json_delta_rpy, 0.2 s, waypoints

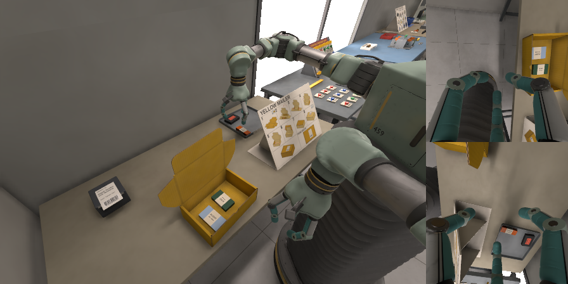R 465 -354 249, 0 1 -100, 30 -95 -1, 87, tips 0 -51 146, 45 25 146, -44 26 146. L 444 134 229, 28 1 -96, 87 -42 25, 36, tips 0 26 147, 22 -13 146, -22 -13 146. Base. Camera 626 357 703, -5 -77 -64, -99 11 -6

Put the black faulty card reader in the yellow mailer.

{"right": {"position": {"x": 3.3, "y": -71.4, "z": -22.7}, "rotation": {"roll": -0.4, "pitch": 0.2, "yaw": -3.5}, "thumb": {"thumb_x": 0.0, "thumb_y": -0.2, "thumb_z": 0.0}, "index": {"index_x": -0.2, "index_y": 0.5, "index_z": 0.0}, "middle": {"middle_x": 0.4, "middle_y": -0.4, "middle_z": 0.0}}, "left": {"grip": 0.26, "index": {"index_x": 0.4, "index_y": -0.3, "index_z": -0.1}, "middle": {"middle_x": 0.1, "middle_y": -0.8, "middle_z": -0.1}}, "base": {"forward": 0.0, "left": 0.1, "turn_left": 0.0}}
